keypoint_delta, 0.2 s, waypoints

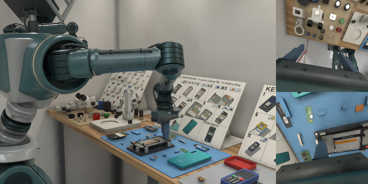R 118 375 1105, 6 100 4, -81 7 -59, 0. L -359 120 1550, 0 100 0, 60 0 -80, 110. Base. Camera 415, 0 17 99, 100 -1 0

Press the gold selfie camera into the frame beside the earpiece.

R501504501498500498498500498 L503500501499500500499500500 B500500500
